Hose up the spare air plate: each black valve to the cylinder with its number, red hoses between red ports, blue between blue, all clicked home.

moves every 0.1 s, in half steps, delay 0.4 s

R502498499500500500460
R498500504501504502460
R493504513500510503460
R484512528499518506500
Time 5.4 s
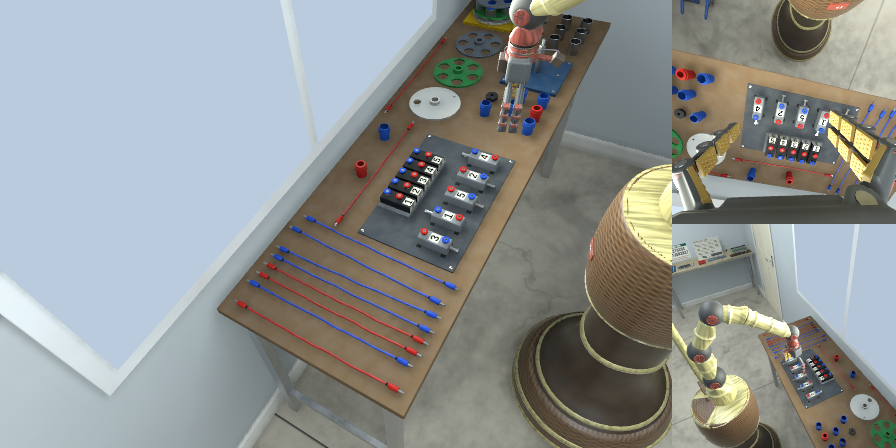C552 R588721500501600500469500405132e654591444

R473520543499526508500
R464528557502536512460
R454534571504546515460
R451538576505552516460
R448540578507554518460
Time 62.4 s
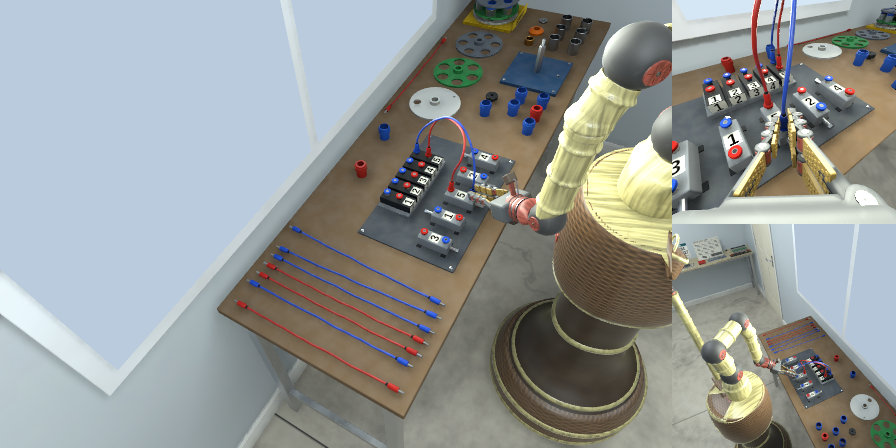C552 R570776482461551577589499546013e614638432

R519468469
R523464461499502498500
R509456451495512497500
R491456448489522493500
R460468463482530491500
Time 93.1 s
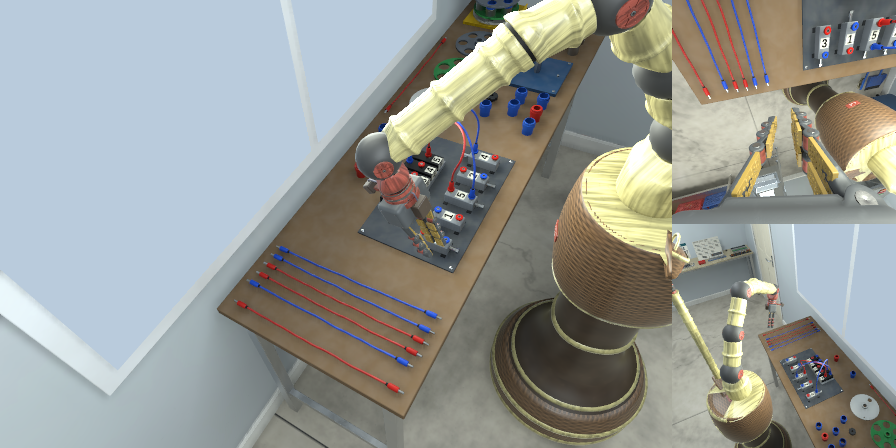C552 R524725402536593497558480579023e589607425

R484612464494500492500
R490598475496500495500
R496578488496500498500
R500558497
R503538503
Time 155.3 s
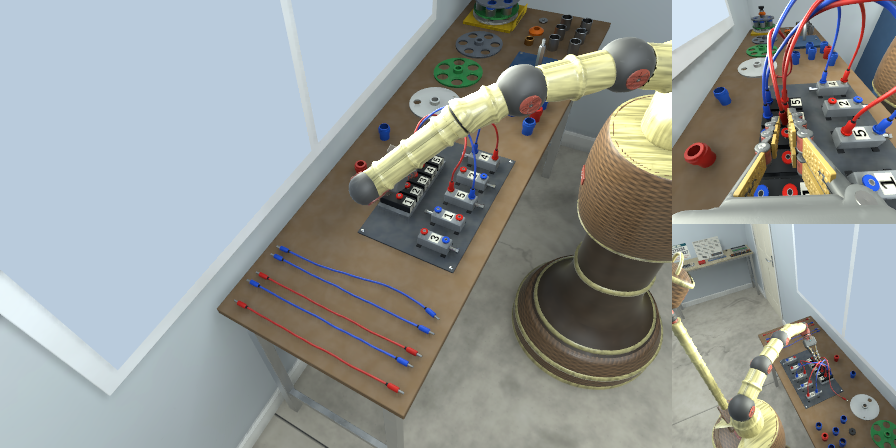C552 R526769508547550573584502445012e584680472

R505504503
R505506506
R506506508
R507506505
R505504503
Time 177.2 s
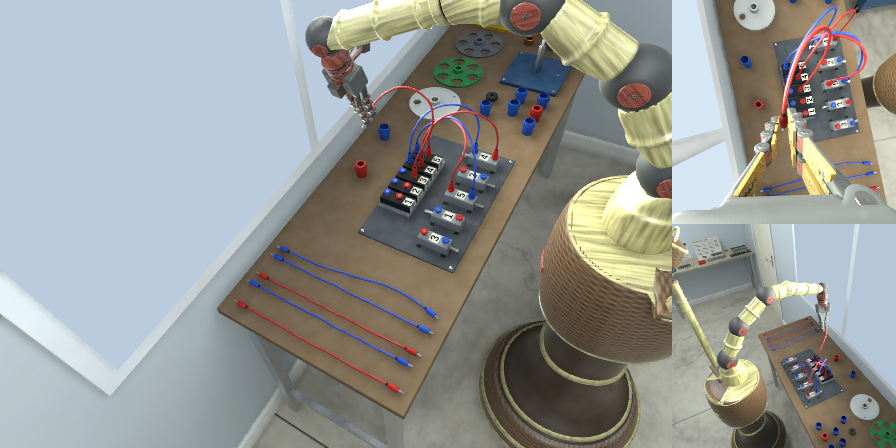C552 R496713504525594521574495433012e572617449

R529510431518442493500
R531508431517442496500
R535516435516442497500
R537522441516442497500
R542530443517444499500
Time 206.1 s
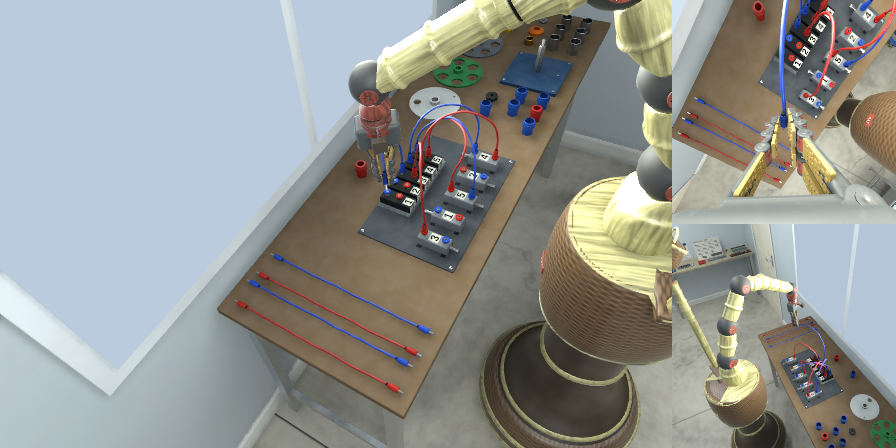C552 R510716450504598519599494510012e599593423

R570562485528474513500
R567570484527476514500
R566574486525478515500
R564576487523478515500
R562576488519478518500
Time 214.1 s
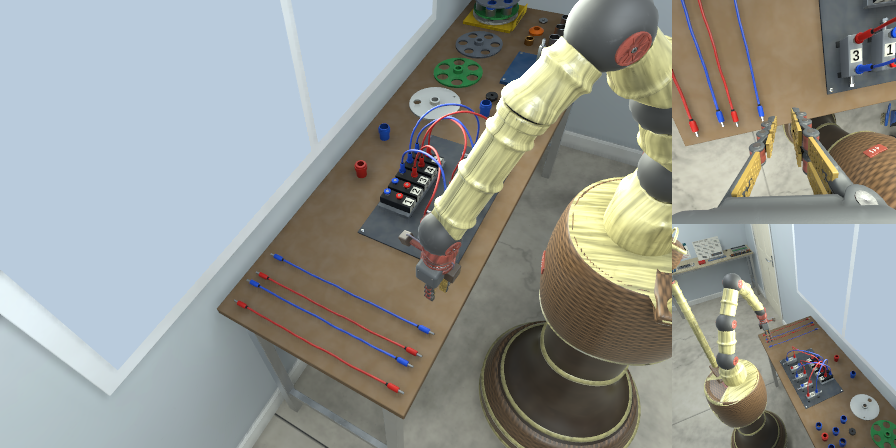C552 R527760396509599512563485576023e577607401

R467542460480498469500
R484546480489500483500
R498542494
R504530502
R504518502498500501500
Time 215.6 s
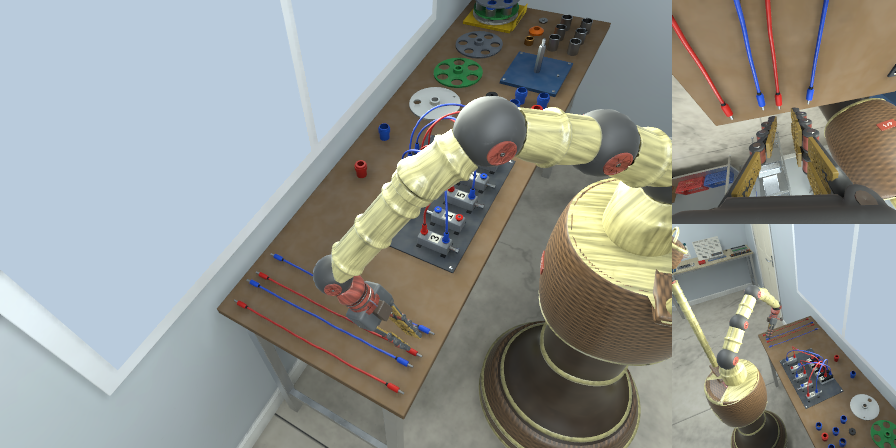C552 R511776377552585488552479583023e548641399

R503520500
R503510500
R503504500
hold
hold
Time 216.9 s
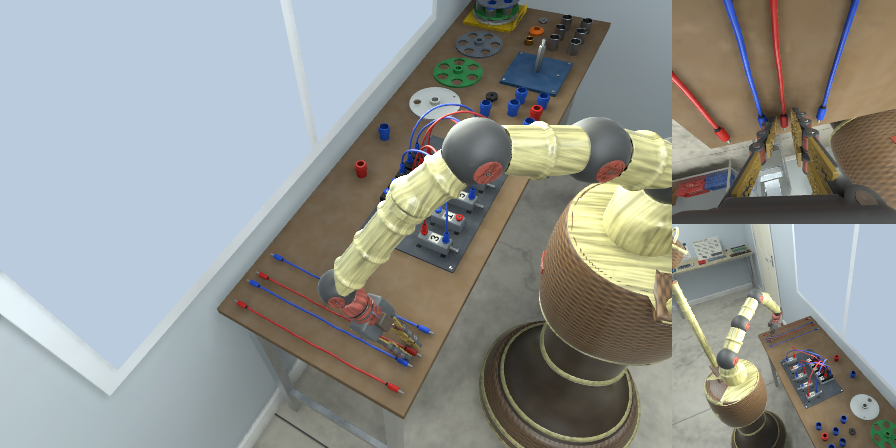C552 R511789377552585487553480582023e543650398

R502502499501500502483
hold
R500500497498500501500
hold
hold
R503500500
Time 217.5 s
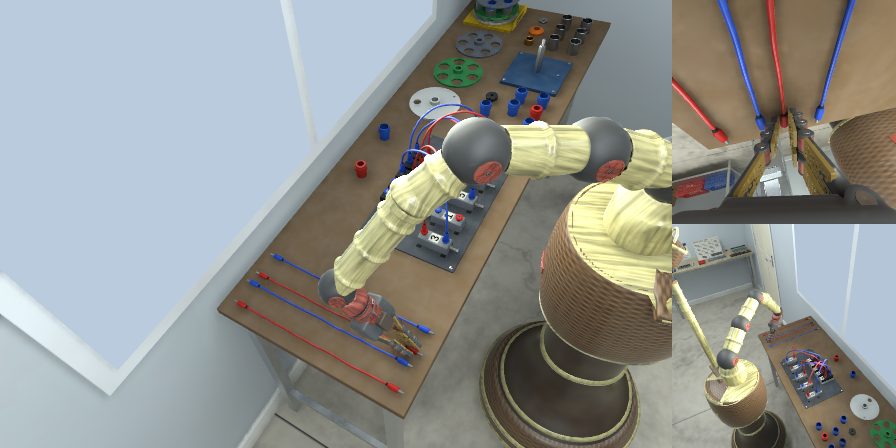C552 R511789378552584488553478582014e543651398

hold
hold
R502496499
R502488499
R501472502
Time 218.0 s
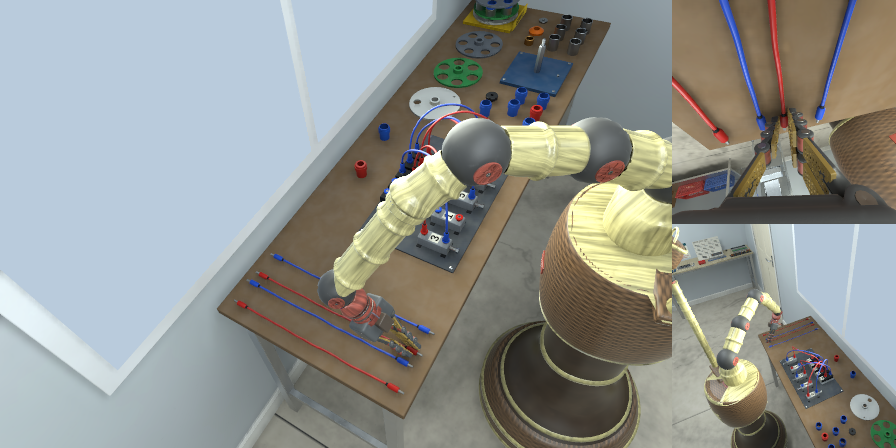C552 R511789377552584488553478582013e543651398

R503454503
R497434505500502503500
R488412510501504504500
R474396516503506507500
R461388521505508509500
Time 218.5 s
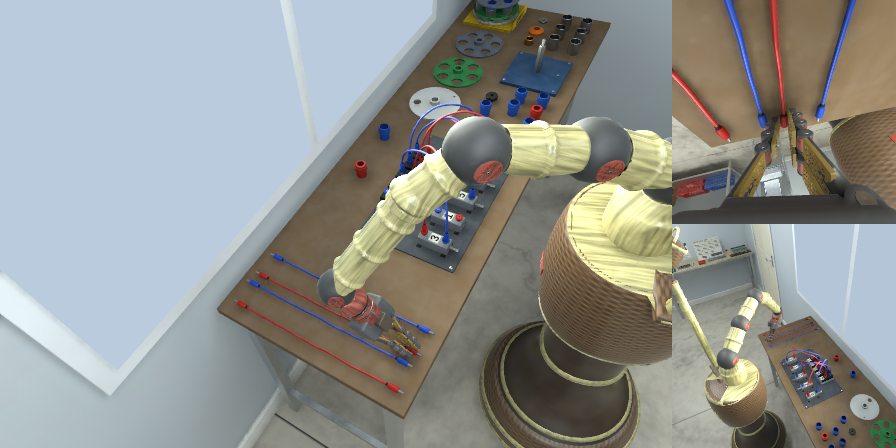C552 R511788377552585488553479582012e544649398

R453384525508510509500
R452382526507510512500
R455386534510512515500
R462390549512516518500
R471406569518522522500
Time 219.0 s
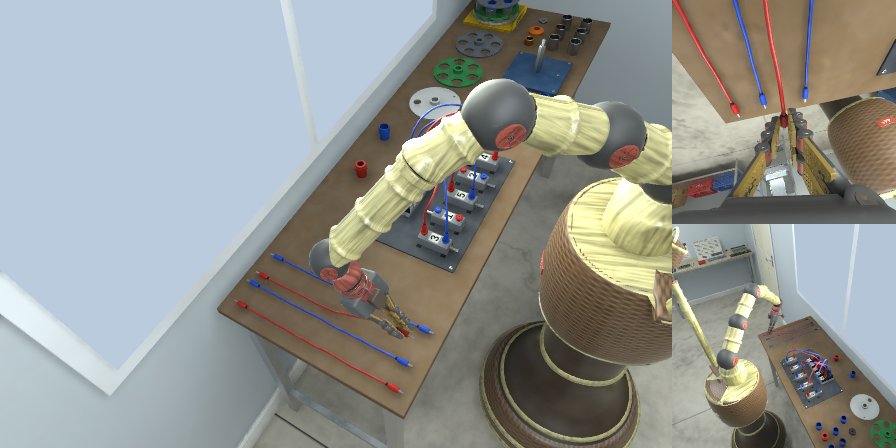C552 R505765380546588487558481579012e552633402

R483428593523528528500
R498460609530532530500
R513488618532534530500
R520508620535536528500
R520516620539536525500
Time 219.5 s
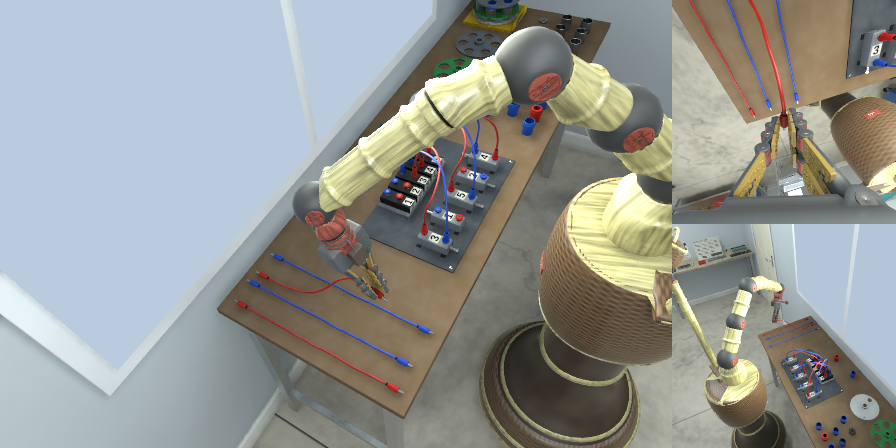C552 R494737391531595492571483568012e564617408

R520520620542536523500
R522520619544536519500
R521520622544538516500
R521522622544538513500
R526526621544538510500
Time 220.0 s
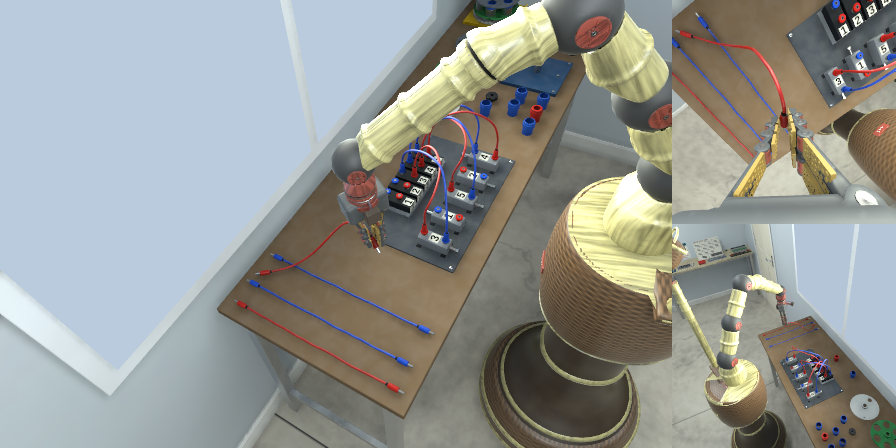C552 R496734422506599514592489538012e578604415

R535530616546538506500
R545534610545536505500
R556542601542534502500
R557546590537528498500
R551548579532520495500
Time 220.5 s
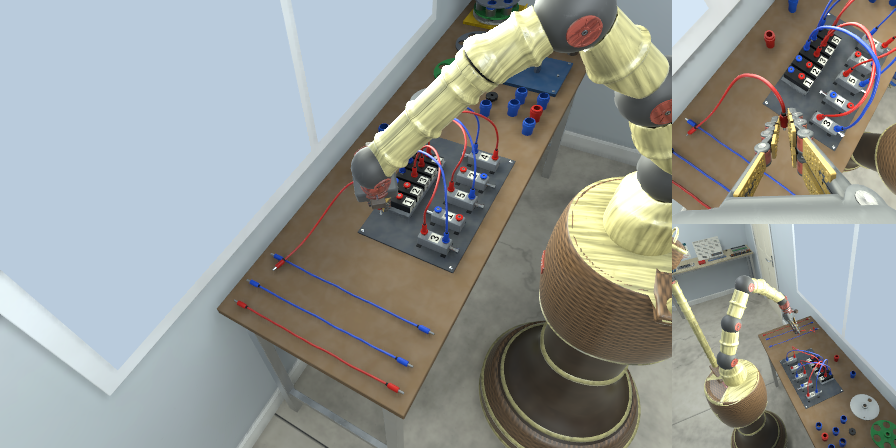C552 R501740453504587548600494501012e576607418

R543548568525512495500
R533548560520508496500
R527544553517504496500
R523542548515502496500
R521538542513500497500
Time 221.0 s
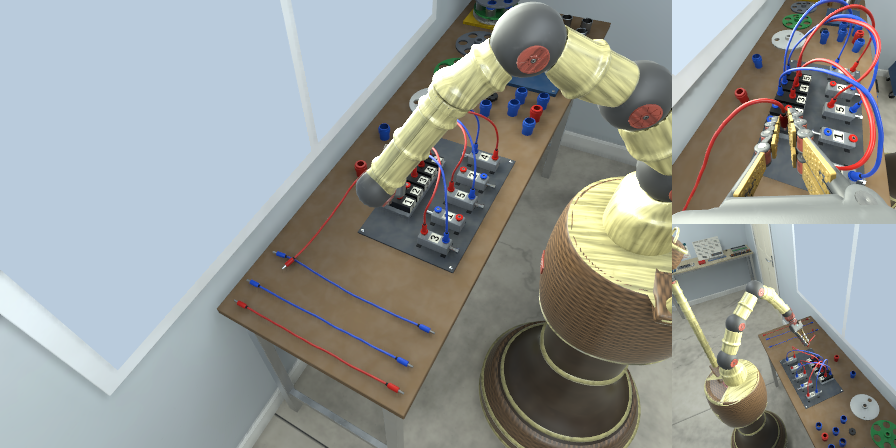C552 R514751478521566572596499473012e563620424

R516532536510498497500
R514524527507498497500
R511514520506500498500
R506508511
R504502505
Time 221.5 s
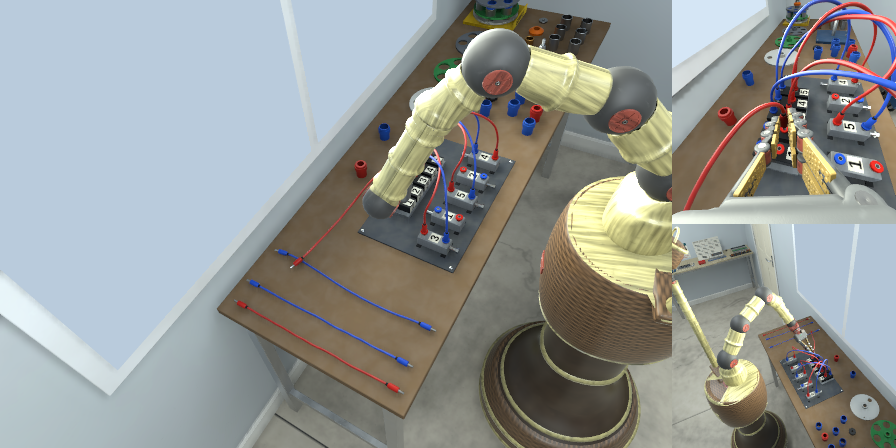C552 R520762492526554580595500469012e555633429

hold
hold
hold
hold
hold
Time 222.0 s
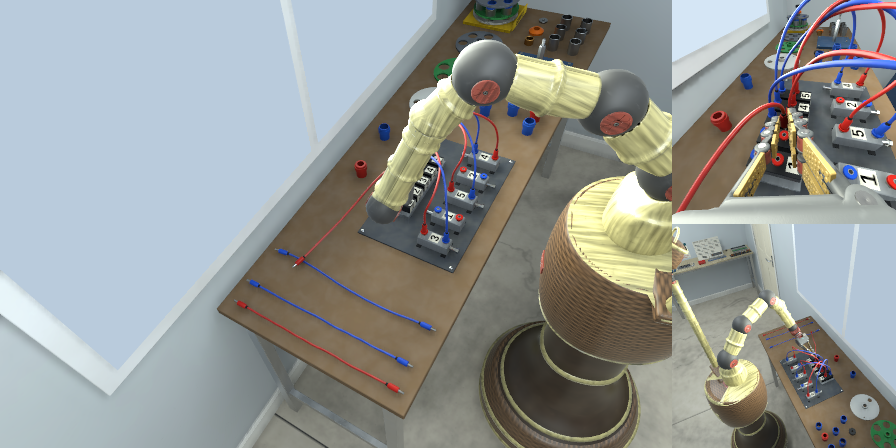C552 R522766497527550582595500469012e552638432

hold
hold
hold
hold
hold
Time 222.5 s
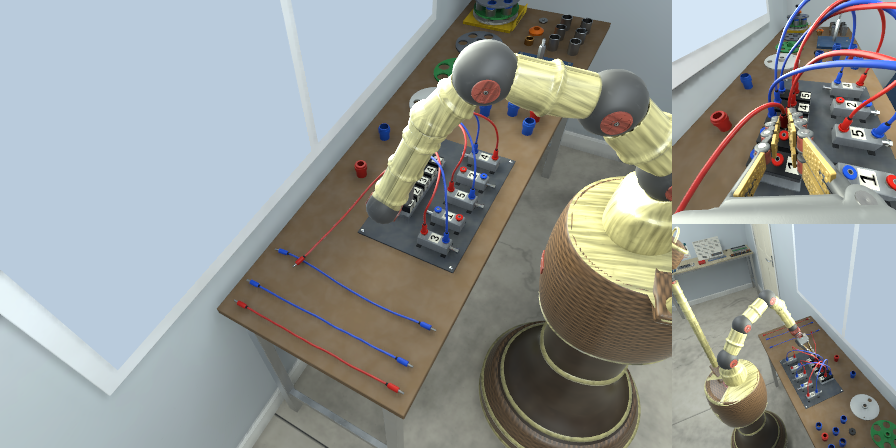C552 R522766497527550582595500469012e552638432

hold
hold
hold
hold
hold
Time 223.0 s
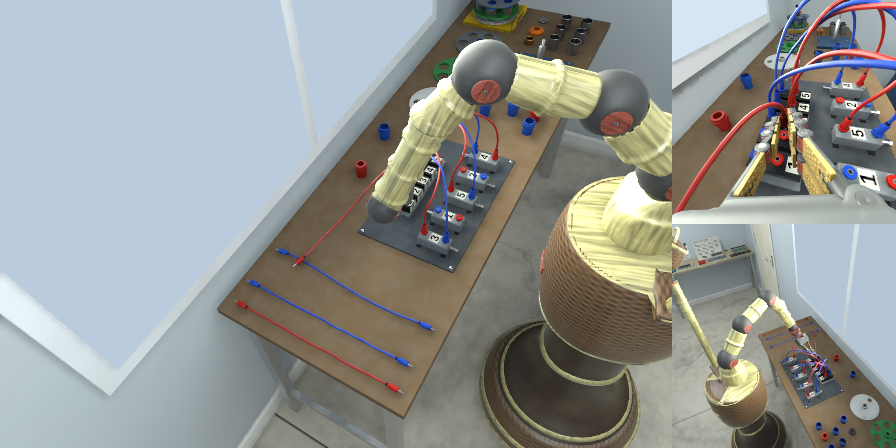C552 R522766497527550582595500469012e552638432

hold
hold
hold
hold
hold
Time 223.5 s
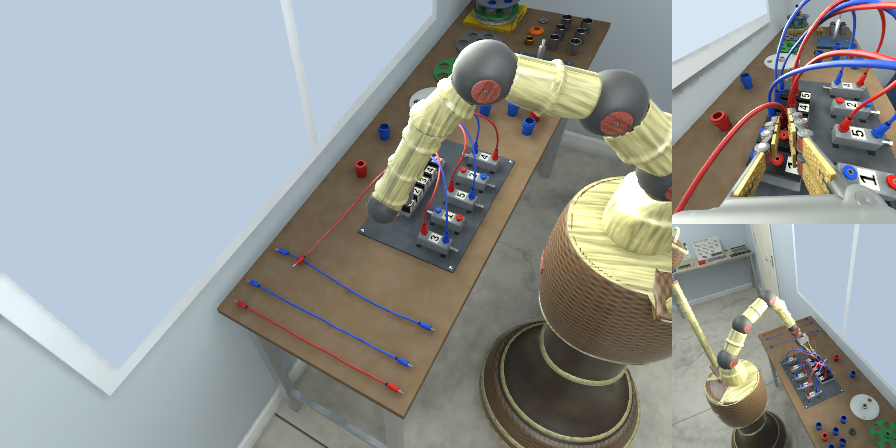C552 R522766497527550582595500469012e552638432

hold
hold
hold
hold
hold
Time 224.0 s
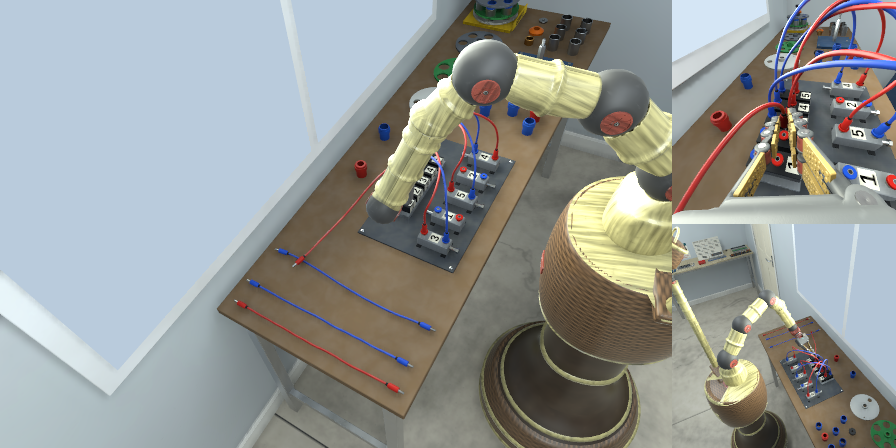C552 R522766497527550582595500469012e552638432

hold
hold
hold
R502502499
R500508497501500502500
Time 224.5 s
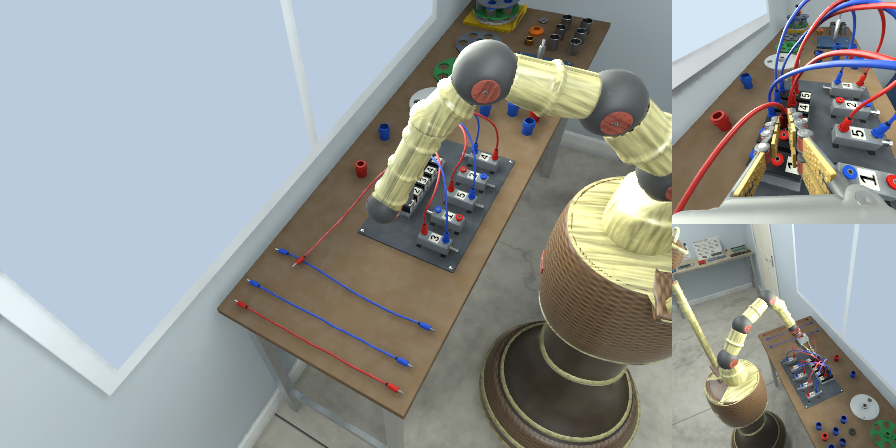C552 R522766497527550582595500469012e552638432

R499512496503500500500
R499512498
R501510502
R505508506
R506506508
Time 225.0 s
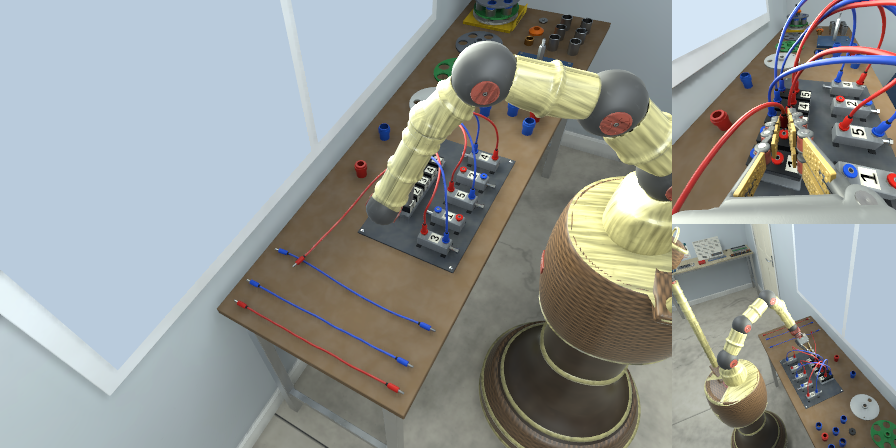C552 R522767496527550582595500469012e551639431

R505508506
R503510503
R502512499
R502512499
R504516499496498501500
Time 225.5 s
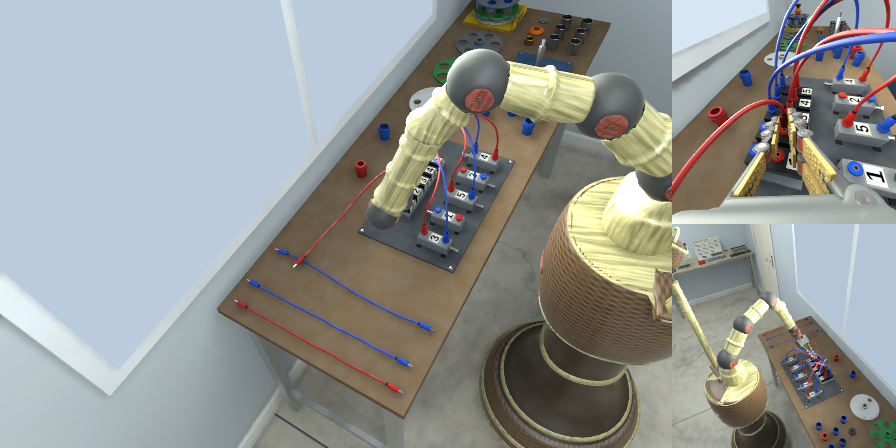C552 R521771497527549583595500469012e550642432

R506520501493500501500
R508528501491500502500
R508532501490500500500
R510530500490500500500
hold
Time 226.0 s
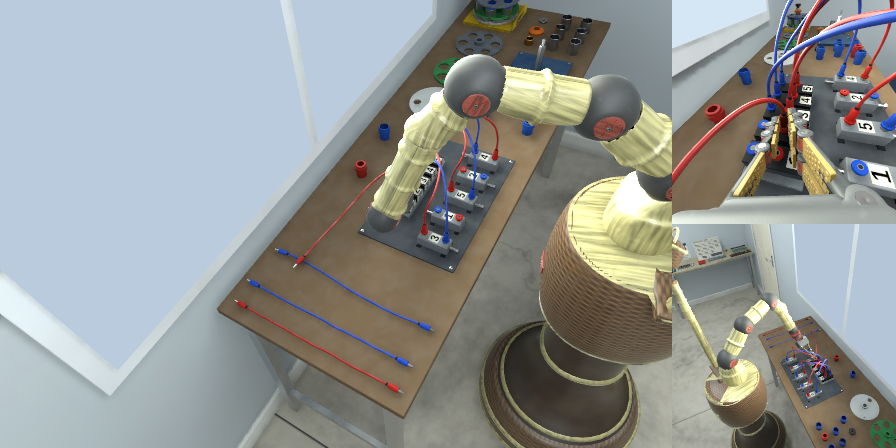C552 R522773497527549583595500469012e549645432

R508528501
R506512501494500499500
R503496500498500501500
R503492500
hold
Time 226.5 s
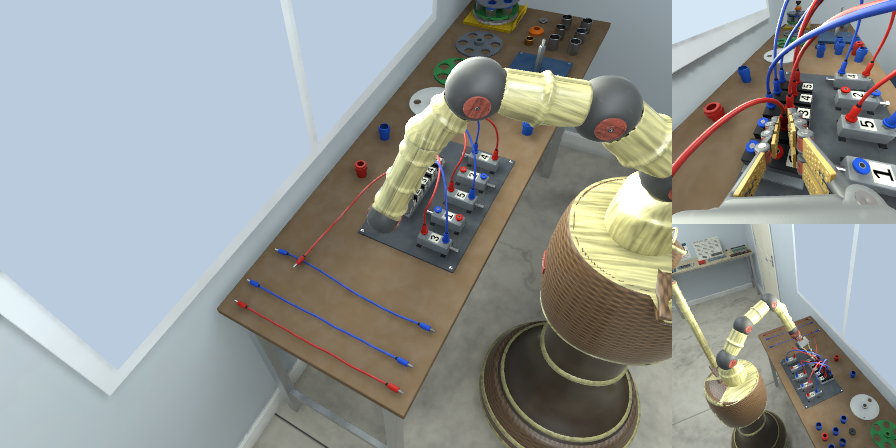C552 R521775497527549583595501469012e548646432

hold
hold
hold
hold
hold
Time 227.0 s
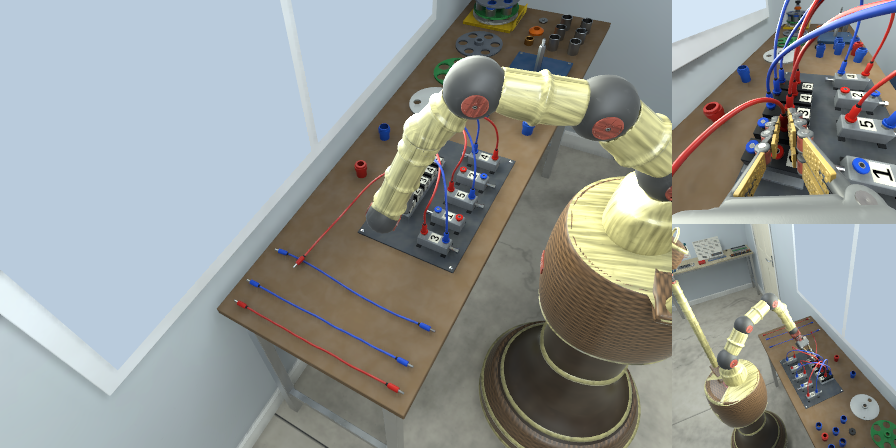C552 R521775497527549583595500469012e548645432

hold
hold
hold
hold
hold
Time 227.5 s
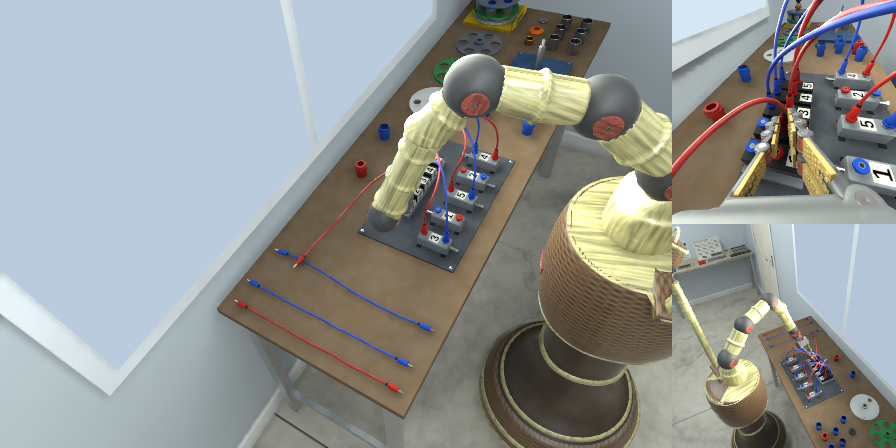C552 R521775497527550582595500469012e549645432

hold
hold
hold
R502496499502500499511
R502500499
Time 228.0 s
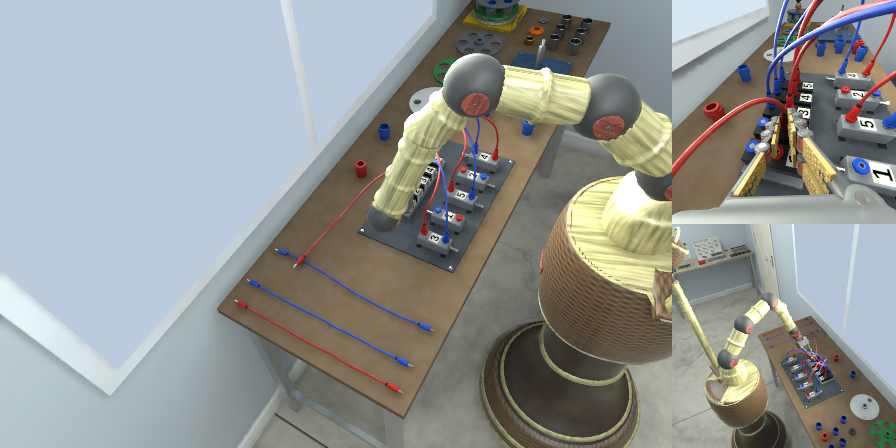C552 R521775497526550582595500469012e549645432

hold
hold
R503500500
R503500500
R501490494
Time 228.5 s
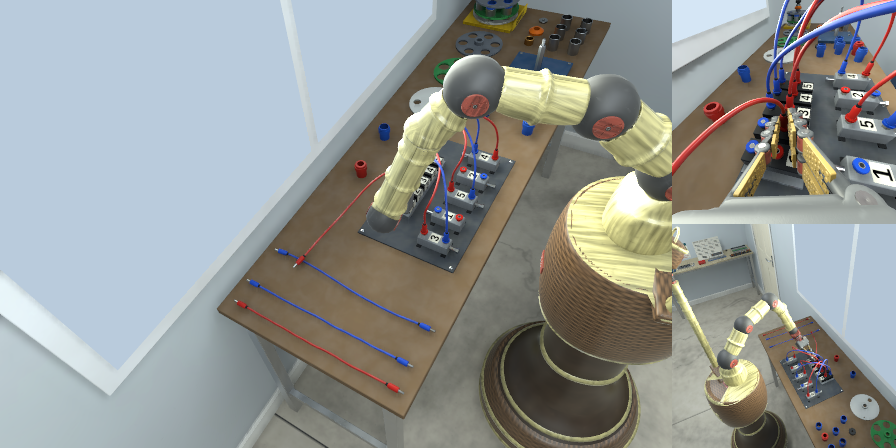C552 R521775497527549583595500469012e549645432

R498478481
R494466467
R488462453
R471458439491504502500
R452456431483508504500
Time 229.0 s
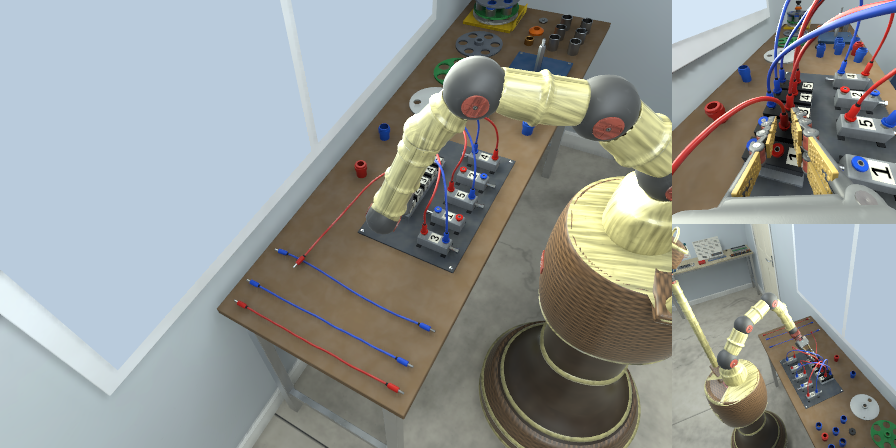C552 R521774495527549583595500469023e548645432

R427466435466512509500
R410482446452518511500
R399488455444522514500
R399492458443522518500
R401490457445522521500
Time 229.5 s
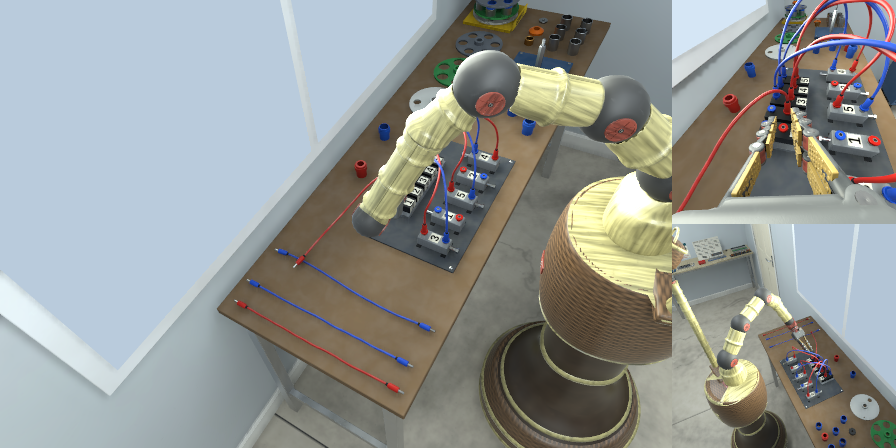C552 R512764480528556578594499466023e551638423

R402488458446524523500
R402488458446524526500
R405490461446524528500
R406492463449524529500
R407496462450526530500
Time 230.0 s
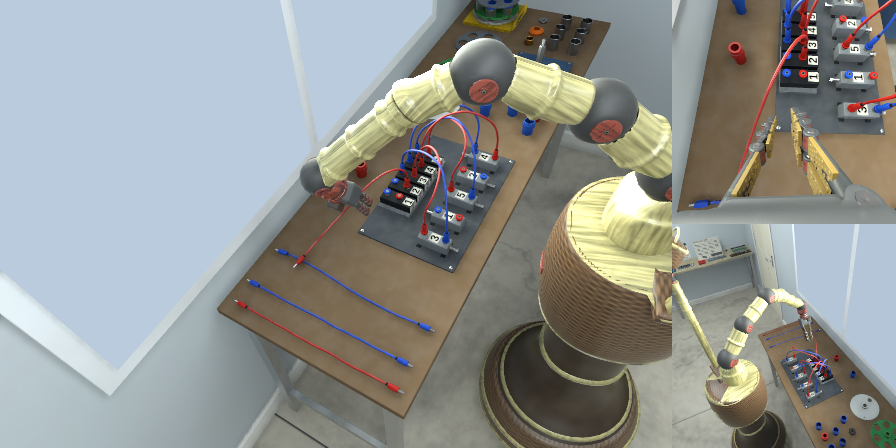C552 R486762468529588537586493450023e551636429

R407498462451526532500
R410502462452526533500
R418512466457526532500
R433524472464524529500
R459534484477516519500
